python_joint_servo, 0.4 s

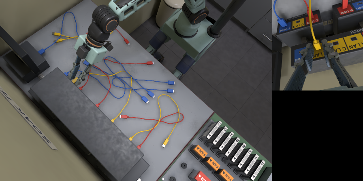R joints 19 27 13 74 1 43 -10, 731 -99 995, 60 1 -80, -1 100 0, 24. Torso joints 163. Base. Camera 851 229 1786, -31 -15 -94, -69 71 12
arm.servo_j([0.333, 0.466, 0.220, 1.288, 0.014, 0.757, -0.180])
arm.gripper.move(0.024)
torso.move(0.163)
base.move(0.000, 0.000, 0.000)

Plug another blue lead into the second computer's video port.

arm.servo_j([0.348, 0.432, 0.229, 1.307, 0.027, 0.773, -0.197])
